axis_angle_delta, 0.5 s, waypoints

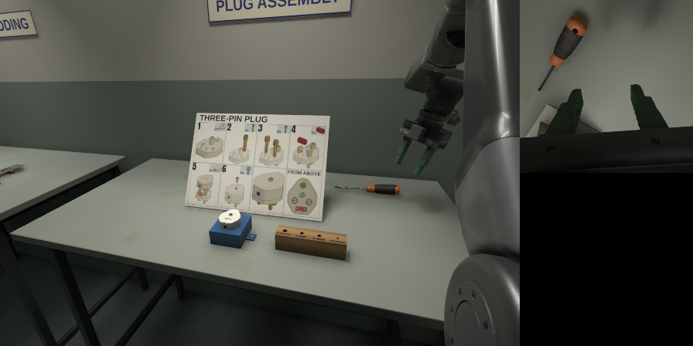R 686 -67 132, -1 25 -97, -76 -63 -15, 54. Base. Camera -97 169 417, 89 23 -39, 24 -97 -3

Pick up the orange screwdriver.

position: 3.0 1.1 -2.6; rotation: 0.11 -0.30 0.95 48.3
base: 0.0 0.0 0.0
